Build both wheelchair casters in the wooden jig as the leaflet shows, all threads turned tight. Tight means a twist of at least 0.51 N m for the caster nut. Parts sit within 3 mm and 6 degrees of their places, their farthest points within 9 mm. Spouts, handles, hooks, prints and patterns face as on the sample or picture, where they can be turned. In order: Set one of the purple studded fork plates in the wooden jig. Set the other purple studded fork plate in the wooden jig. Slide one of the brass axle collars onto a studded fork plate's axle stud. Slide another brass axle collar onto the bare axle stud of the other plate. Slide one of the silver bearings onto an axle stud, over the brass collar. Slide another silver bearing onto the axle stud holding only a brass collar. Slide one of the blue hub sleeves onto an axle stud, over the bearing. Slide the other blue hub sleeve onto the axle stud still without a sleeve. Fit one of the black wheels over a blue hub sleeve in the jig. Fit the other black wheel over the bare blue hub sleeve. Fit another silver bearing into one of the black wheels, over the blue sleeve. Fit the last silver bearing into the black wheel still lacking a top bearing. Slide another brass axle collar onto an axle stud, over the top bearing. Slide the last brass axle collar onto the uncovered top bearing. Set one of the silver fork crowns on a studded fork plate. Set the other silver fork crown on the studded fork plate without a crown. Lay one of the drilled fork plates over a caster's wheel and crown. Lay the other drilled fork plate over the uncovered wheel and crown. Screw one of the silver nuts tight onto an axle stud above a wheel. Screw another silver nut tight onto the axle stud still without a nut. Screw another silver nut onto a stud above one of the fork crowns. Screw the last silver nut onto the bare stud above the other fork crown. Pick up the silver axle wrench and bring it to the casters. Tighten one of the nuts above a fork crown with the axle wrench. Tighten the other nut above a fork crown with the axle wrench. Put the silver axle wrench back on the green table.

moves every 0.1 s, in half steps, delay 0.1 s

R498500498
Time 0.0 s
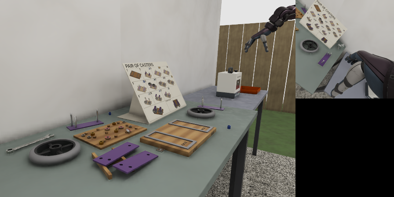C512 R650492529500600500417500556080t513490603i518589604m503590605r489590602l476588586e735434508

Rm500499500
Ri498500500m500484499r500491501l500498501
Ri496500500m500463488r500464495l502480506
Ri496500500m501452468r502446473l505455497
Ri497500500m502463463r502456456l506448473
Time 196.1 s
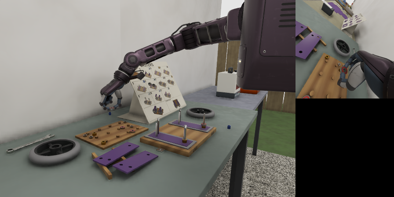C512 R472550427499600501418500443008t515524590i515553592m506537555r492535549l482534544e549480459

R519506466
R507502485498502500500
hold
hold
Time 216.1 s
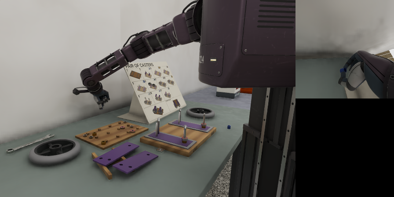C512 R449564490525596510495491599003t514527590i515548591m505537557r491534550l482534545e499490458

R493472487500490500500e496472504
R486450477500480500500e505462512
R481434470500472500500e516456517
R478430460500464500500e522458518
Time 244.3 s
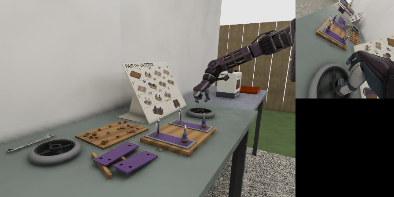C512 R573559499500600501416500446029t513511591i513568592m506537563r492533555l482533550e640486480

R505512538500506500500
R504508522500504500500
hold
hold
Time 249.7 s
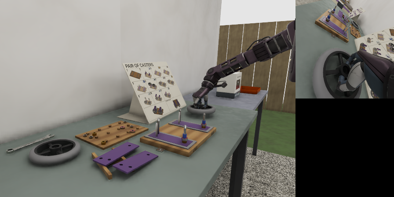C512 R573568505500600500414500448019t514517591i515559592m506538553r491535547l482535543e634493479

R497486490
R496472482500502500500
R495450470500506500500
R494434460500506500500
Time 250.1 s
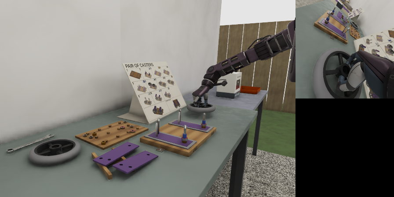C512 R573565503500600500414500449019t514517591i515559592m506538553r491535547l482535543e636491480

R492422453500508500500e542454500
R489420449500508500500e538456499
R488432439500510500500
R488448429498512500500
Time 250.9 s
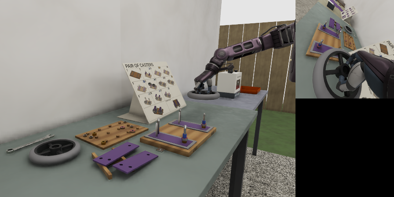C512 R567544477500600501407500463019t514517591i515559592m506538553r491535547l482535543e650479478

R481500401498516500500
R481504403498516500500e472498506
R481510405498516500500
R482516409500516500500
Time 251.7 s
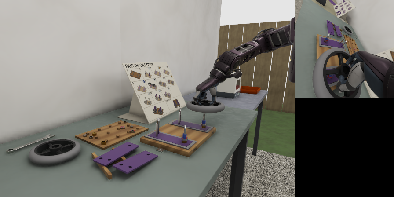C512 R560549443500600500401500483019t514517591i515559592m506538553r491535547l482535543e638483480

hold
R502498498498500500500
hold
hold
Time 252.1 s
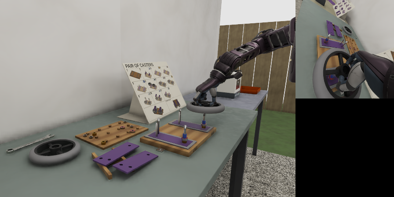C512 R560549442500600499401500483019t514517591i515559592m506538553r491535547l482535543e637484481

R498502498502498500500
R498506498502496500500
R500512498504492500500
R500518498506490501500
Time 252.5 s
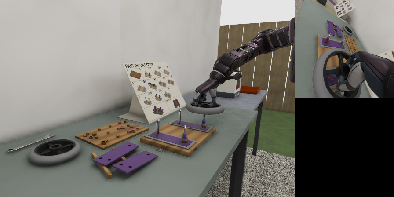C512 R560550442500600500402500481019t514517591i515559592m506538553r491535547l482535543e636484481

R500524498506490501500
R500526498
R500528498502496500500
R498528498
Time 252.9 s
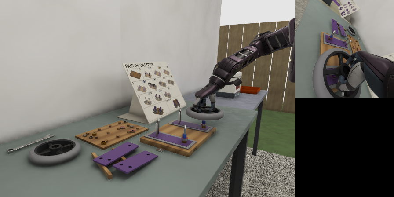C512 R560556442500600503403500476019t514517591i515559592m506538553r491535547l482535543e635486480

R500526496
R500522498
R500514498
R500508498
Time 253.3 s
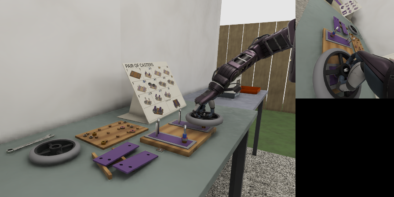C512 R560561442500600504403501475019t514517591i515559592m506538553r491535547l482535543e634490480

R500506498
R500504498
hold
hold
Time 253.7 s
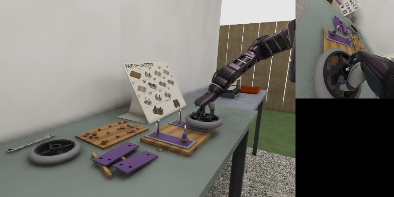C512 R560563442500600504403501475019t514517591i515559592m506538553r491535547l482535543e634491480

R500502498
R498504498
R498502496
R499500494
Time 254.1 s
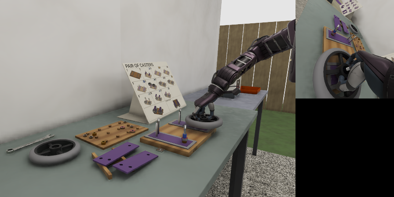C512 R560564443500600504403501475019t514517591i515559592m506538553r491535547l482535543e633491480

R501500494
R504500496
hold
R504502498
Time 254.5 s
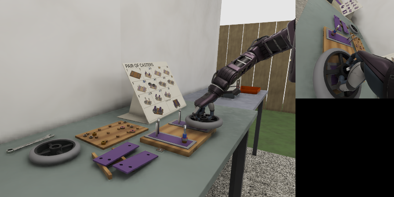C512 R560564442500600504403501475019t514517591i515559592m506538553r491535547l482535543e633491480

R504502500
R502502500
R500502500
R498502498
R500504496
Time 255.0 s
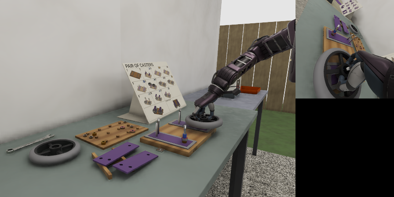C512 R560564443500600504403500475019t514517591i515559592m506538553r491535547l482535543e634491480

hold
R502504496
hold
R502504498
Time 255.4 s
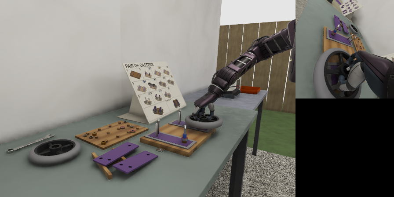C512 R560564442500600504403500475019t514517591i515560592m506538553r491535547l482535543e633491480

hold
hold
hold
hold
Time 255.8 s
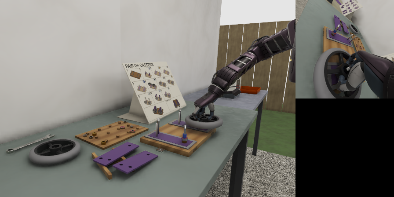C512 R560564442500600504403500475019t514517591i515560592m506538553r491535547l482535543e633491480

R502502498
R502498498
R502496496
R502494496
hold
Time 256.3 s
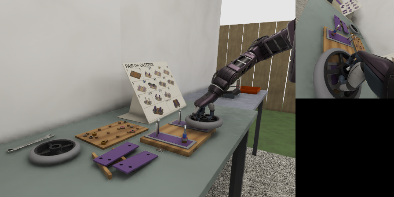C512 R560564442500600504403501475019t514517591i515560592m506538553r491535547l482535543e634491480

R500494498
hold
hold
hold
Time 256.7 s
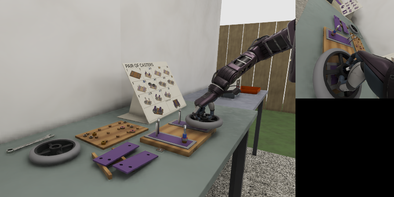C512 R560563442500600504403501475019t514517591i515559592m506538553r491535547l482535543e634491480

hold
hold
hold
hold
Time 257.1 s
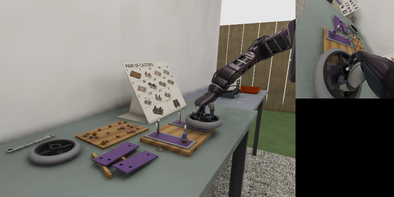C512 R560563442500600504403501475019t514517591i515559592m506538553r491535547l482535543e634491480

hold
R502498496498500500500
R502498496496500500500
hold
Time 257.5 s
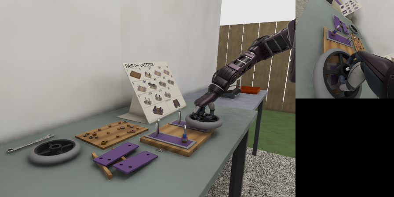C512 R560563442500600503403500475019t514517591i515559592m506538553r491535547l482535543e634491480

hold
hold
R500500498
R498502498
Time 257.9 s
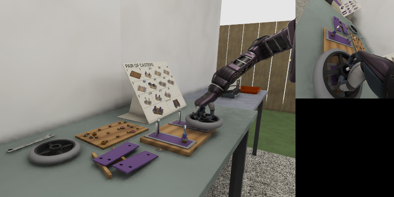C512 R560563442499600502403500475019t514517591i515559592m506538553r491535547l482535543e634491480

R498502496
R499500494
R501500494
R503500494
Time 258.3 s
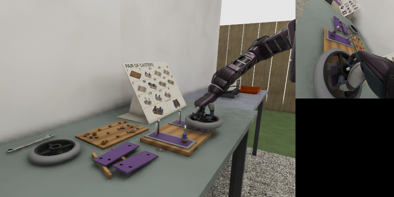C512 R560564442499600502403500475019t514517591i515559592m506538553r491535547l482535543e634491480

R506500495
R506500499e502494500
R504502502e500490502
R500502502e498496500
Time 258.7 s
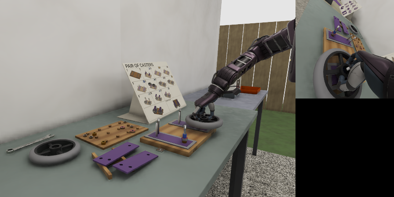C512 R560564442499600502403500475019t514518591i515560592m506538553r491535547l482535543e634491480

R498502498
R498502496
R500502496
R502504496
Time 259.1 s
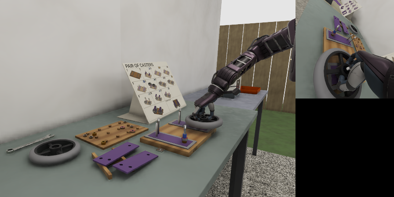C512 R560564442499600502403500475019t514518591i515560592m506538553r491535547l482535543e633490480

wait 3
Rt500505498i501494498r500501500
Rt500501500i500499500r500501500
Rt500498500i500502500r500499500
Rt500495500i500503500r500499500
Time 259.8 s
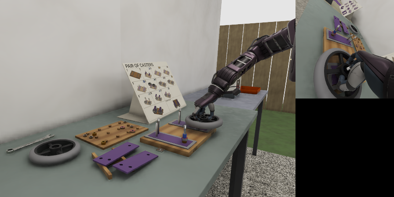C512 R560564442499600502403500475019t514518590i515560592m506538553r491535547l482535543e633491480

Rt499495500i499504500
Ri500503500
hold
hold
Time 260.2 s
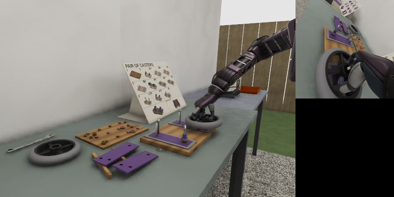C512 R560564442500600502403500475026t513513590i514565592m506538553r491534547l482535543e633491480

hold
R500498496t501500500
R500494496
R500486498
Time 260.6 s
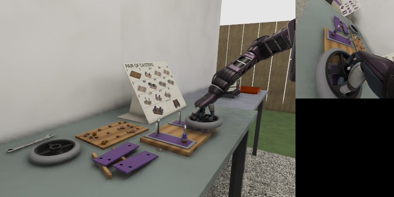C512 R560564442500600502403500475026t514513590i515565592m506538553r491534547l482535543e633491480

R500480498
R500476496
R500480498t499500500i499501500m500499503r500500502l500499502
Rm500500505r500499503l500498503
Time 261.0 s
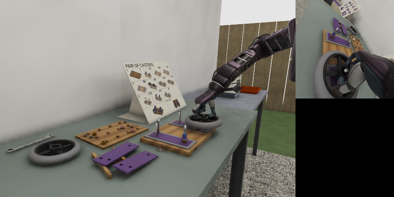C512 R560560442499600502403500475026t514513590i514565592m506538553r491534548l482535543e634489480

Rm500500505r500501504l500498505
R500500498m500500505r500500505l500500503
Rm500499504l500500503
R500500498500498500500i500500499m500499504r500499504
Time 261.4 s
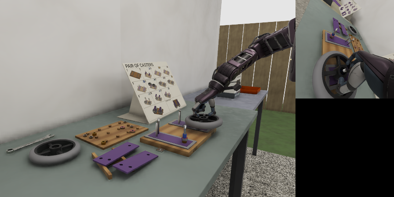C512 R560560442499600502403500475026t513513590i514566592m506537560r492534553l481534548e634488480

R501502494498480498500r500500502
R505504491496456496500l501500501
R503502494496442498500e466456505
R500500498498440500500e460456504
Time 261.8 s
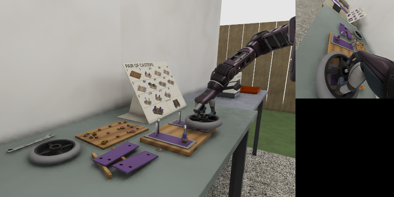C512 R561560441501600500410501456026t513513590i514566591m506537562r492534555l482533549e632485481

R498504500500440500500e468484501
R498506498502438500500m499500501l500499501
R499506494500452500500
R501506494498476500500
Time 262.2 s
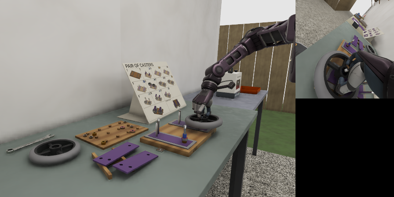C512 R560561441500600501436501423026t513513590i514566591m505536562r492534555l482533550e625481481

hold
hold
hold
R504502498t500505500i500495500m501500501
R504504498
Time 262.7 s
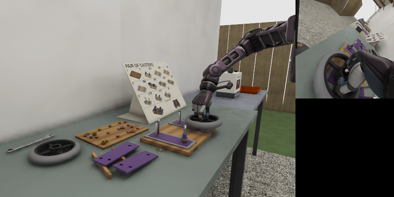C512 R560562441501600500441500419026t513513590i514566591m505537562r492534555l482532550e624483481

hold
R504504496i500496501
R504506496t500496500i501496501
R504508496i500498500
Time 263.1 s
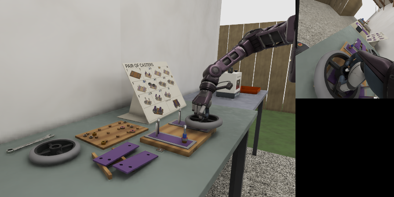C512 R560562441500600500441500419019t513517591i514560592m505537562r492534555l482532550e624483481

R504512496t500501500i500498499m500499500l500500499
R504514498t500506499i500496498m500500497r500500498l501500498
R506518497t501509499i501493498
R506522497i501493498r500500498l501501498
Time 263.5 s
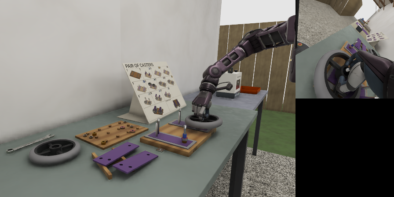C512 R560563441500600500441500419020t513516590i514559591m505537561r492534554l482532549e624484481

R504526496t500508499i501491498m500500497r500500498l501500498
R504532496r500500498
R504536496r500500498l500500498
R506538497
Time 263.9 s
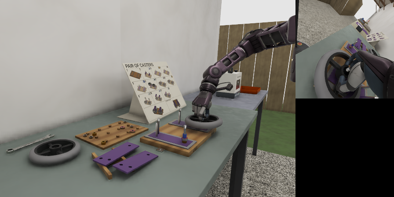C512 R560563441500600501441500419020t513516589i514560590m505538559r492534552l483533547e624484481

Ri501491499m500500497r500500498l500500498
R504540496
R494502503500500500500
Rt501508500m500500498r500501498l500501499
hold
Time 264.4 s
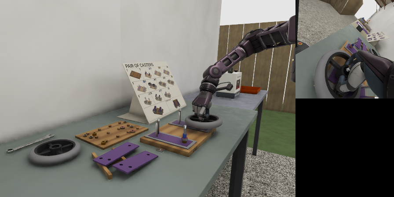C512 R560563442501600501441502419020t514517590i514560590m505538557r492534550l482533545e623484481

R500506498t499508498m500500498r500501498l500501499
hold
R500504498
R500502498
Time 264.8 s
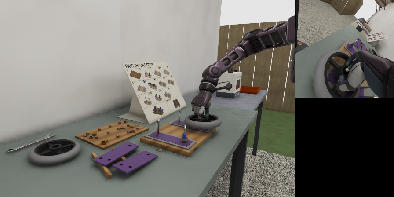C512 R560563442500600501441501419020t515517590i514560591m505539555r492535548l482534544e624484481

R500500498m500499498r499501499l500501499
hold
R502502498
R502504496t499507498
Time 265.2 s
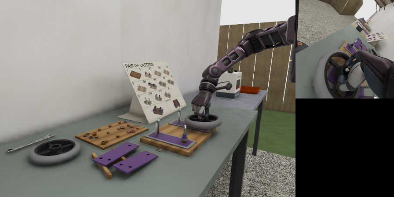C512 R560562442500600501441501419019t514517591i514560592m505538553r491536547l482535543e624484481

R504506496498500500500i502491496
R503508494
R505510493
R505512493t500507498
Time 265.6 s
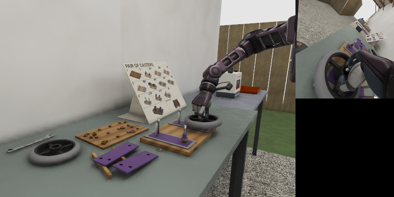C512 R560563442500600500441500420019t513517590i514560591m505537552r491536547l482535543e625484481

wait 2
Rt500504499i501494498
Rt500501500i500499500
Rt500498500i500502500
Rt499496500i499504500
Rt498495500i500505500
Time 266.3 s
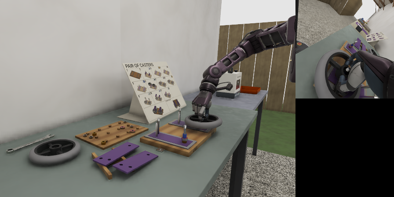C512 R560563442500600500441500419020t513516589i514561590m505538551r491536547l482535543e624484481

Rt498496501
Rt500495501
Ri499503502
Rt501495501i499503502
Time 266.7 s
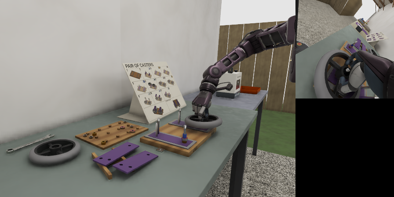C512 R560563441500600500441500419024t512514590i514564590m505538551r491536547l482535543e625484481

R506508495t501495501i499503502
R506506497m500500501
R504502498t502495500i500503501
R504498498i499503501m500500501
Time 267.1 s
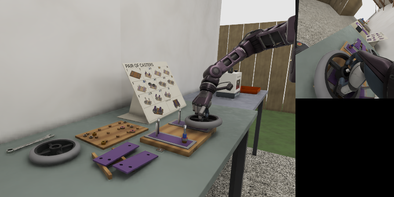C512 R560562441500600500441500419026t512512590i514565591m505538552r491536547l482535543e625484481

R504494498
R502492498t501499500m500499505r500499504l500499503
Rt500502500i500497499m500499510r501498508l501498507
Rt500506499i501493498m500499507r500499506l501498505
